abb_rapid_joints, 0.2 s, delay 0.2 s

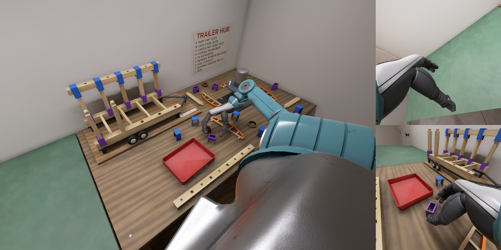R joints -7 53 32 63 99 -92 -46, 298 -535 48, -18 55 -82, 95 31 0, 48, tips 15 16 124, 21 79 126, 5 79 126. L joints 51 75 -32 117 65 -78 35, 471 378 242, 0 0 -100, -100 0 0, 96, tips 15 12 123, 21 -106 124, 4 -106 125. Torso joints 363. Base. Head -54 44. Camera 98 -67 563, 42 -59 -69, -81 -58 0
T_ROB_R: MoveAbsJ [-7.0,53.0,32.0,63.4,99.4,-92.4,-46.1], vmax, fine, tool0;
T_ROB_R: g_MoveTo 48.4;
T_ROB_R: Set_thumb [15.3,15.7,124.5];
T_ROB_R: Set_index [21.3,79.4,125.9];
T_ROB_R: Set_middle [4.6,78.7,125.7];
T_ROB_L: MoveAbsJ [50.9,74.5,-32.4,117.0,65.3,-77.5,35.4], vmax, fine, tool0;
T_ROB_L: g_MoveTo 96.0;
T_ROB_L: Set_thumb [15.2,12.0,123.1];
T_ROB_L: Set_index [21.2,-105.7,124.2];
T_ROB_L: Set_middle [4.1,-106.2,125.3];
Set_torso [362.6];
Set_base [0.0,0.0,0.0];
Set_head [-54.4,43.5];

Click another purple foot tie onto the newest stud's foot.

T_ROB_R: MoveAbsJ [-7.9,50.7,31.5,65.0,98.5,-90.6,-46.5], vmax, fine, tool0;
T_ROB_R: g_MoveTo 33.4;
T_ROB_R: Set_thumb [15.4,21.8,124.5];
T_ROB_R: Set_index [21.3,68.7,125.9];
T_ROB_R: Set_middle [4.6,68.8,125.7];
Set_base [0.1,0.0,0.0];
